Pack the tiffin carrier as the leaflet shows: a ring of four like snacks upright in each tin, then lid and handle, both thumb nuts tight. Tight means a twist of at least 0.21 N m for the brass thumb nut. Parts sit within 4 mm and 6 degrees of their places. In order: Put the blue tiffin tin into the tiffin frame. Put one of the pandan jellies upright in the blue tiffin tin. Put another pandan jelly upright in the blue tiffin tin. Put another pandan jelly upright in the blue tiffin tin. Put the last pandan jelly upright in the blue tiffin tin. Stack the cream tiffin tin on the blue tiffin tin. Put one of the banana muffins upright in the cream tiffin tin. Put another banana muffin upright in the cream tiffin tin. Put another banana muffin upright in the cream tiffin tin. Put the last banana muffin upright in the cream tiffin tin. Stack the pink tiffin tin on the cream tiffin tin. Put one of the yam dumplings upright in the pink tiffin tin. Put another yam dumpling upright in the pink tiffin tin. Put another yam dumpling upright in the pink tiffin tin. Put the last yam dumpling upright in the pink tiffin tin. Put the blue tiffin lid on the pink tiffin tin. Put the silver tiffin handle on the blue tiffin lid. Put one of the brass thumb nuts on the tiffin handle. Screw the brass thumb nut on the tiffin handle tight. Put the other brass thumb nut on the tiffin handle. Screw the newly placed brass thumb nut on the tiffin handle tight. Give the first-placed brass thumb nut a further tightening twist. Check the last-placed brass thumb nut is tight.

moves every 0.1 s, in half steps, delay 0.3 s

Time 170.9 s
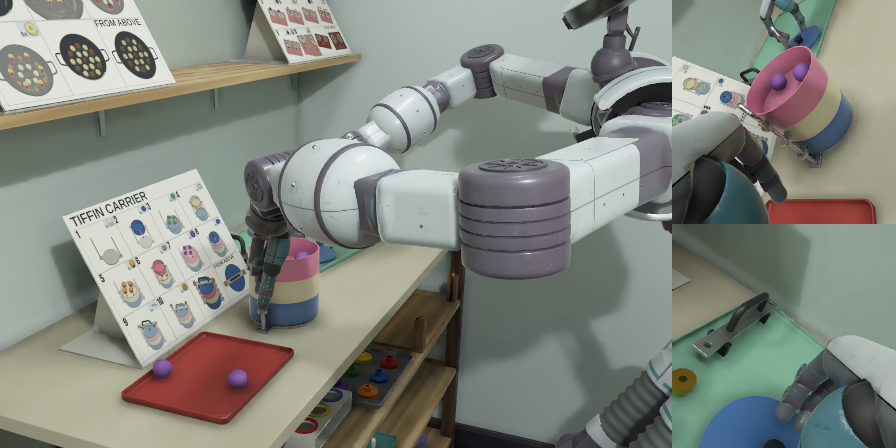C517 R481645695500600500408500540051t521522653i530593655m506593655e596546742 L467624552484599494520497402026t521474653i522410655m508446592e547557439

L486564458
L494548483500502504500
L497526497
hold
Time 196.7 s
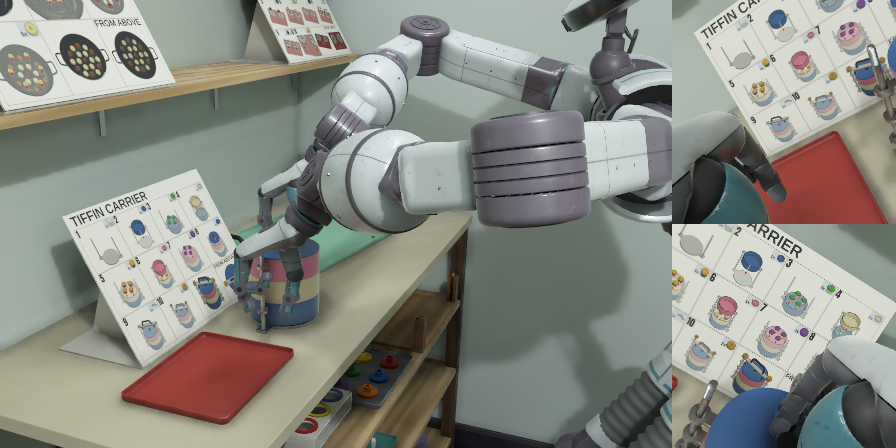C517 R473617606499600495409501540015t522537653i530573654m505573654e549527695 L470627544500600499597500476028t521475653i522409655m509446593e548543439

Rt502515496i499491497m501496499
R502498501t500502500i500498500m500499500
R500496500t499499500i500501500m500501500
R500494500
R500492500t500500499i500501500m500501500
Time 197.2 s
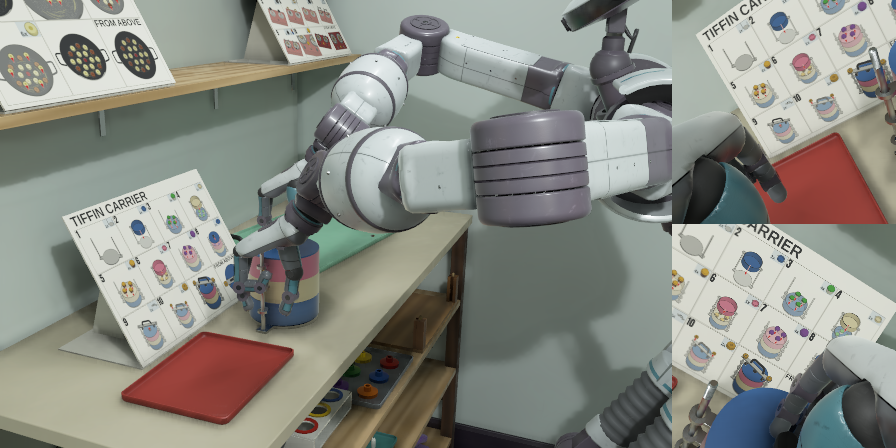C517 R473617606499600495408501540015t522538653i530573654m505573654e549527695 L470627544500600499597500476028t521475653i522409655m509446593e549543438

R500488500i500501500m500501500
R500488500t500497500i500504500m500504500
R500492500t500492500i500511499m500511499
Rt500488500i499516499m501515499
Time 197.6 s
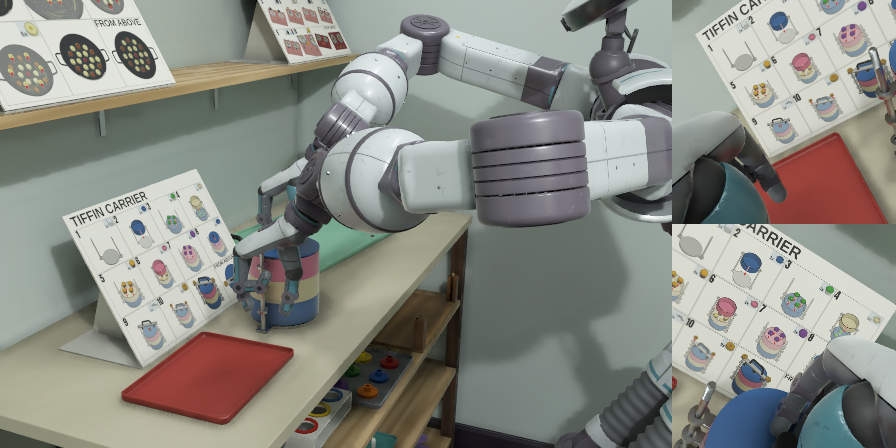C517 R473616606499600495409501540020t521535653i531574654m505575654e549527696 L470627544500600499597500476028t521475653i522409655m509446593e549543438

Rt500491500i499512500m501512500
Rt500497500m500505501
R500492500500498500500t500503501i500499501m500498501
R501472503500494500500m500497501
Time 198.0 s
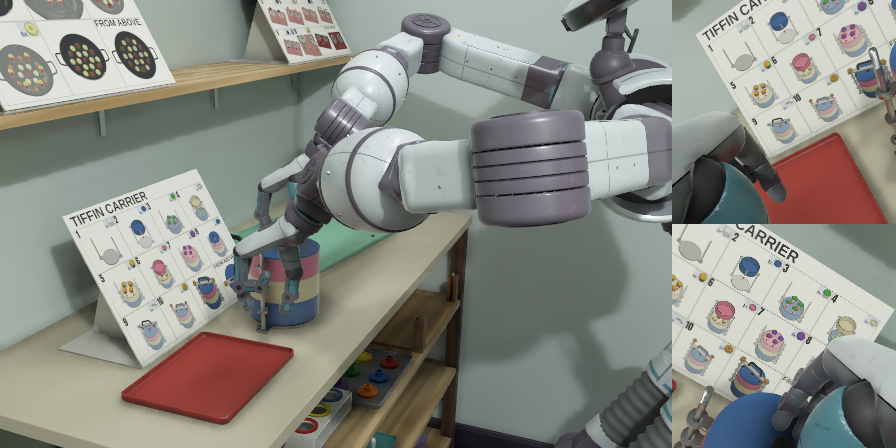C517 R473614606499600495409501540037t521528653i530584654m505585653e550526696 L470627544500600499597500476028t521475653i522409655m509446593e549543438

R504450512500488500500t500503500
R511436532501478498500i500499500e542466546
R520444559501470498500e563474575
R530470584500464500500e579494596
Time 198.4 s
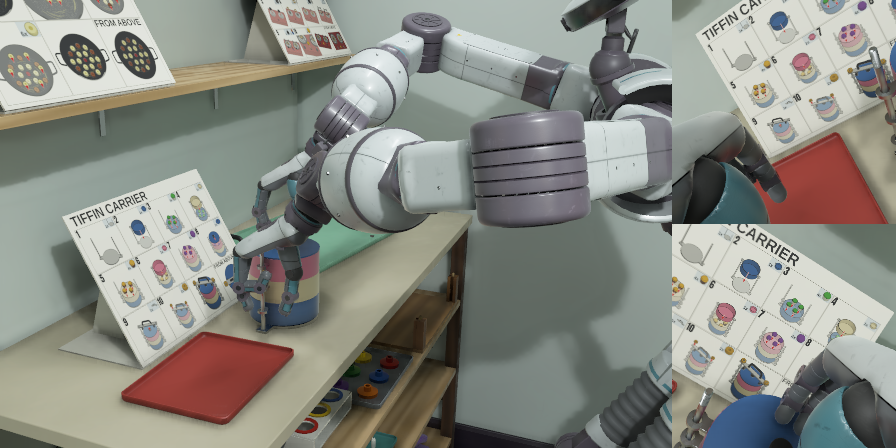C517 R473612606499600495408501539043t521526653i530589655m506589654e550525697 L470627544500600499597500476028t521475653i522409655m509446593e549543438

R536500601500462500500e588518606
R537524606500462500500e591532603
R531540604500460500500e592538595
R523548603500460500500e589542583
